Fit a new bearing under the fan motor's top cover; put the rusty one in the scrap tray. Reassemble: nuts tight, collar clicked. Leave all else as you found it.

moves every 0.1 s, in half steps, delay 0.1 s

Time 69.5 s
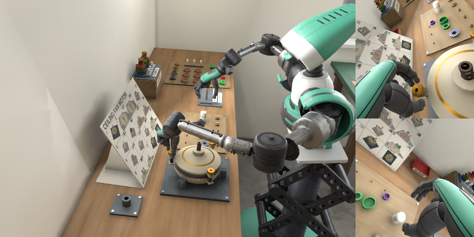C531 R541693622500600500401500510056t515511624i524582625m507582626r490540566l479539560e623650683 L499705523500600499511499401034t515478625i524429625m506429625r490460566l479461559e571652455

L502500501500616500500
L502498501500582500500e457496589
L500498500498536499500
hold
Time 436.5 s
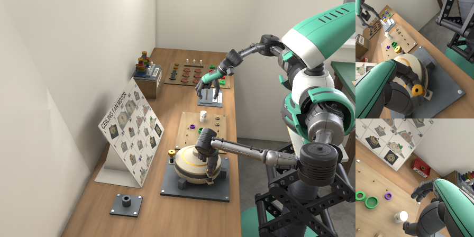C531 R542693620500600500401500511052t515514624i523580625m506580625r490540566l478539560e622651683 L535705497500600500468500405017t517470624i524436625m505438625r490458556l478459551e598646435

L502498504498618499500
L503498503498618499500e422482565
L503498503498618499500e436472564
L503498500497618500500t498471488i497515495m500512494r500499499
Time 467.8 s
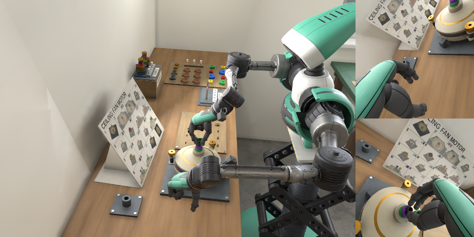C531 R525690524500600500405500531010t515535624i524559625m506559625r490540566l478539560e568644599 L512693444500600500562500422051t515487624i523420625m506420625r490460566l479461559e606647432

R500516500
R500518500
R502522501
R502526501
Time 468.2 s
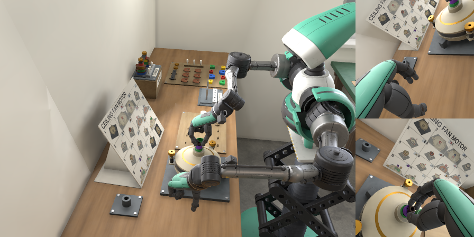C531 R525692524499600500405499531011t515533624i524560625m506559624r490540566l478539560e568644599 L512693444500600500562500422051t515487624i523420625m506420625r490460566l479461559e606647432

R500532500t501506498i500498499m500500501r500500499
Rt502514496i499494498m500497500r500500497l501501498
R502530501t503523492i498490497m500493499
Rt504533485i497486494m499488496r500500497l501500497
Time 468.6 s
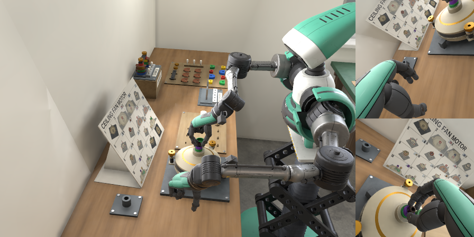C531 R525692524498600500405499531010t515533624i524558625m506558622r490540565l479539559e568645599 L512693445500600500562500422051t515487624i523420625m506420625r490460566l479461559e606647432

Rt505535482i497483493m499487495r500500497l501500497
Rt503526489i498488496m500491497r500500498l500500498
R502520501t501509498i499496499m500497499r500500501l500500501
R502506501t500499500i500501500m500501500
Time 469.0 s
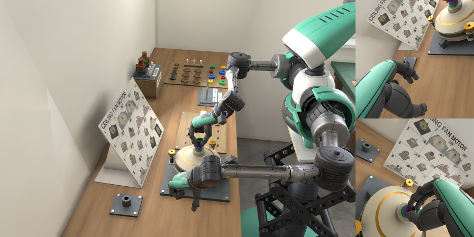C531 R525692524498600500405498531007t515536624i524558625m506556622r490540562l479539556e568645599 L512693445500600500562500422051t515487624i523420625m506420625r490460566l479461559e606647432

R499486502t500498500i500501500m500502500
R499468510t500497500i500502500m501503500
R505462541500498500500t500498500i500502500m500503500e497478544
R512476573500496500500t500494500i500507500m500507501r500500501l500500501e498462577
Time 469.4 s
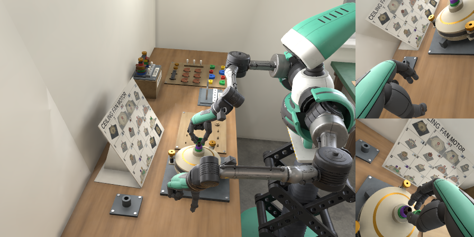C531 R525688525500600500405500531012t515533624i524560625m506559622r490540563l479539557e568643600 L511694444500600500562500422051t515487624i523420625m506420625r490460566l479461559e606647432

R512496594500496500500t500488500i500512500m500513502r500500502e501472598
R513508600500494500500t500484500i500516500m500518502l500500502e506492605
R514516601501494498500t500486500i500514500e512506604
R514514601501494498500m500508501r500501501e520508603
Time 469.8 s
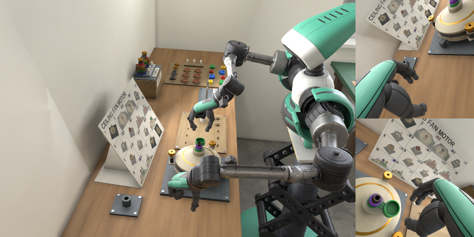C531 R528688545499600500404499527041t515519624i524575625m506575625r490540565l479539559e568639619 L512693445500600500562500422051t515487624i523420625m506420625r490460566l479461559e606647432

R514516601501494498500e529508603
R514516601501494498500e537508599
R514516601500494497500m500501500e545514598
R513516600500494500500e552524596
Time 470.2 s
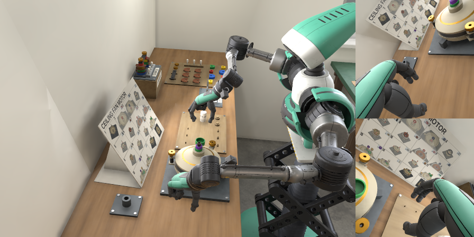C531 R531691567500600500403500523052t515513624i524580625m506580625r490540566l479539559e574640642 L512693444500600500562500422051t515487624i523420625m506420625r490460566l479461559e606647432

R512516601500494500500
R513514600501494498500
R513514600501494498500
R514516601500494500500
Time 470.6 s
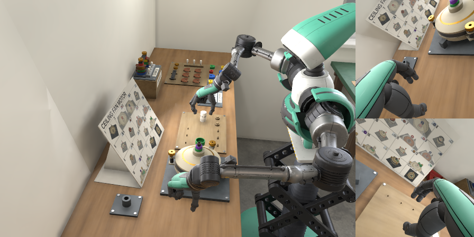C531 R534695589500600500402500518052t515513624i524580625m506580625r490540566l479539559e587645662 L512693444500600500562500422051t515487624i523420625m506420625r490460566l479461559e606647432

R514516601500496500500e592510567
R513514600500496500500e596506557
R513514600500496500500
R514518598500496500500
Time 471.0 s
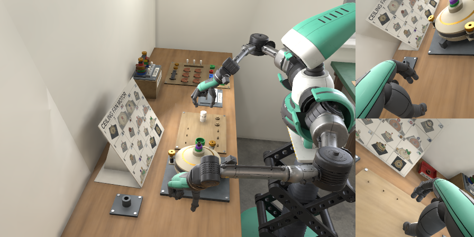C531 R537698610500600499401500514052t515513624i524580625m506580625r490540566l479539559e607648677 L512693444500600500562500422051t515487624i523420625m506420625r490460566l479461559e606647432

R512534586501496498500
R508548565501496498500
R503552534
R501546511
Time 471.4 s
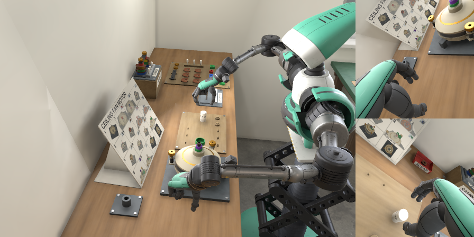C531 R539706627501600500401501511052t515513624i524580625m506580625r490540566l479539559e624651683 L512693445500600500562500422051t515487624i523420625m506420625r490460566l479461559e606647432

R500528500
hold
R500500500
hold
R500502500t500502500i500498500m500498500
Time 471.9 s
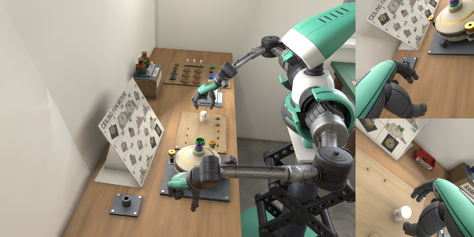C531 R539711627501600500401501511052t515513624i524580625m506580625r490540566l479539559e625653683 L512693444500600500562500422051t515487624i523420625m506420625r490460566l479461559e606647432

R500520500t501509500i500496500m500496499r500500499l500500499
R503540500t500502500i500498500m500498500r499500500l501500500
R503546500r500500501
R502540501r500500501l500500501
